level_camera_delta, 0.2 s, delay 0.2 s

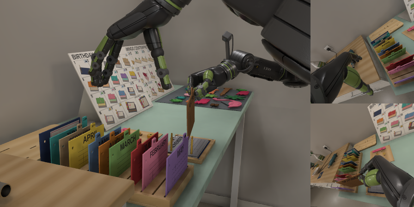R 116 178 906, -34 35 -87, -87 22 43, 0, tips 14 41 123, 17 52 125, 7 45 63, -10 42 56, -22 42 51. L -36 91 559, 0 100 0, 96 0 -29, 96, tips 15 12 123, 21 -106 124, 4 -106 125, -13 -107 122, -28 -104 102. Base. Camera 331, 0 23 97, 100 -2 0

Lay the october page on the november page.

R494509530483503452500t505523490i504477488m500500500r500500500l500500500 L499500500 B500500500
